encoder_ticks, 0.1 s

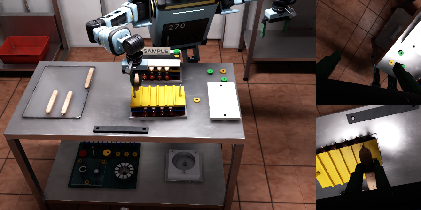R joints 123 51 -84 83 -87 104 46, 554 -359 201, 0 -1 -100, -24 -97 1, 23. L joints 139 60 -88 102 108 -110 49, 452 343 292, 1 0 -100, 7 -100 0, 110. Torso joints 428. Base. Camera 1788 -500 1228, -71 14 -69, 22 98 -3
3443,2629,1094,2992,1061,3227,2575,23,3635,2731,1049,3208,3274,794,2611,110,428,0,0,2048

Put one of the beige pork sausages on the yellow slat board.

3418,2546,1097,2973,1058,3201,2629,21,3635,2731,1049,3208,3274,795,2611,110,428,0,0,2048
